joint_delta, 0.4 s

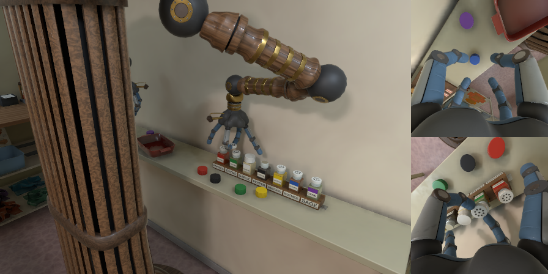R joints 52 67 -116 123 56 -82 68, 480 -146 1003, 1 0 -100, 98 19 1, 33, tips 0 -26 162, 117 0 176, 0 26 163, -129 0 171. L joints -75 -55 81 115 55 -97 100, 441 560 1035, 1 0 -100, 0 -100 0, 75, tips 0 47 179, 47 0 179, 0 -47 179, -47 0 179. Torso joints 575. Base. Camera -485 -783 1531, 71 59 -39, 64 -77 1

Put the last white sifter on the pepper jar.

R599565470486537570334485t500503498i498500501m500495497r499500500 L499500500500500500500500t500500500i500500500m500500500r500500500 B500500500
